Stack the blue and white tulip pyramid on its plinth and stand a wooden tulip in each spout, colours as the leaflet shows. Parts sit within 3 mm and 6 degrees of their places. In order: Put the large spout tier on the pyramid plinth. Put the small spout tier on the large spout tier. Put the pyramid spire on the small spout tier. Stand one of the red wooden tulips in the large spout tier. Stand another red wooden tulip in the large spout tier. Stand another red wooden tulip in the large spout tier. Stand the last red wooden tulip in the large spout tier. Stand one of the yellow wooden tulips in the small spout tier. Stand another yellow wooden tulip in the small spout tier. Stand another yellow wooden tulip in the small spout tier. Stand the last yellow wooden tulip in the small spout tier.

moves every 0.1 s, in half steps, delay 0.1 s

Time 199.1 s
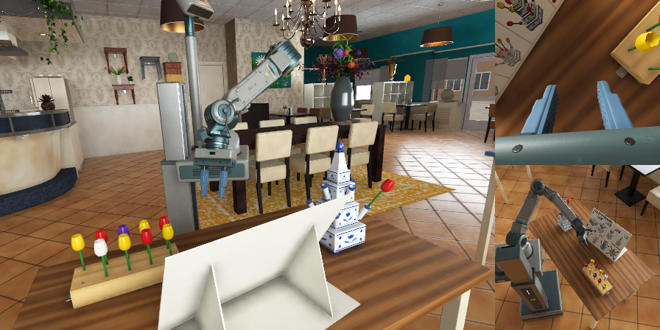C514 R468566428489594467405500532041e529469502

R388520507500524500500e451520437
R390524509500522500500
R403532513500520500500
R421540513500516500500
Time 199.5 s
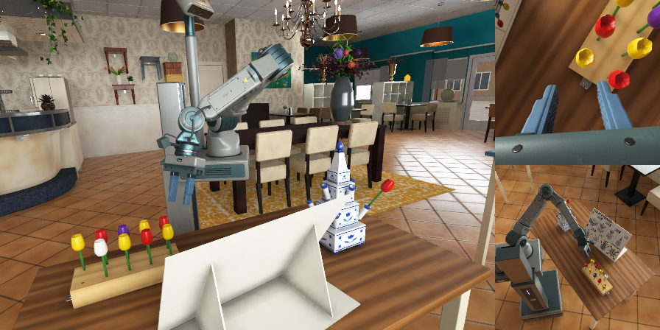C514 R445570430483594469412500548041e519473489

R447536513500512500500
R469524509
R487512506
hold
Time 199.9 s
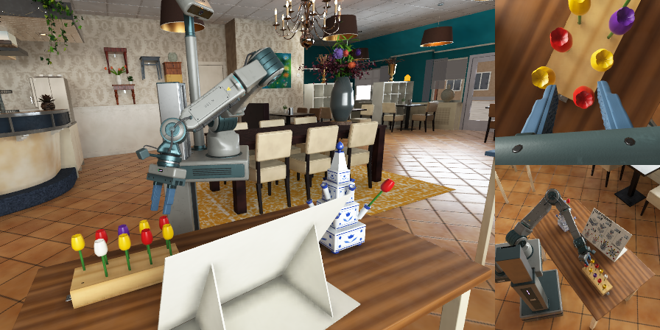C514 R432577432481594471417500556041e512477481

R500500500500502502500
hold
R500500500500500500500
hold
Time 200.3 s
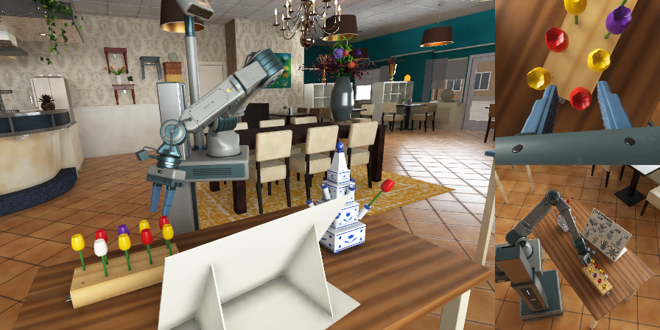C514 R432578432480594471417499556041e512478481

hold
R500512502e503516493
R500530502e504522489
R500550502e497530482
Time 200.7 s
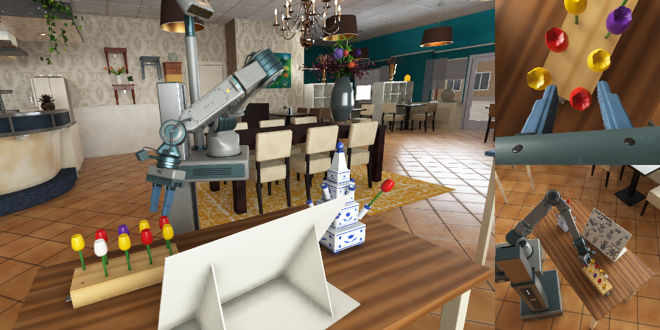C514 R432579432480594471417500556041e512479480

R500562502e496538478
R500566502e496546476
R502562500e496544478
R500546500e497534484
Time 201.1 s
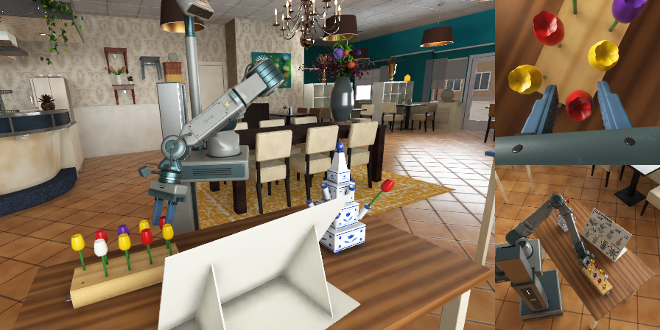C514 R432591433480594471417500556041e511487476

R500530502e498524490
R500514502
hold
hold
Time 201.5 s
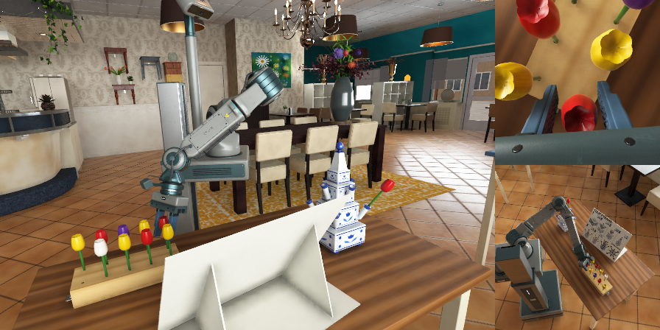C514 R432598433480594471417500556041e511492473

R500500500500500500479
hold
hold
hold
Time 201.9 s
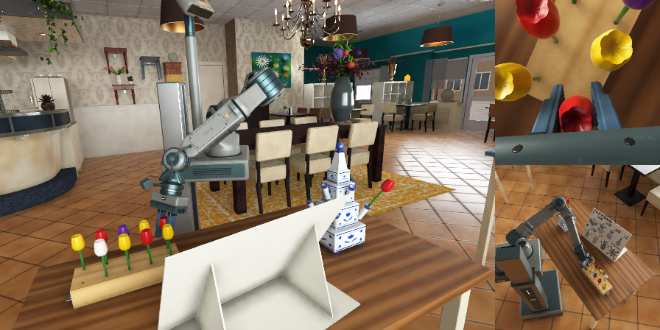C514 R432598433480594471417500556028e511492473

hold
R500500500500500500492
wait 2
R500482500
R500462500
R500440500
R505428503500498500500
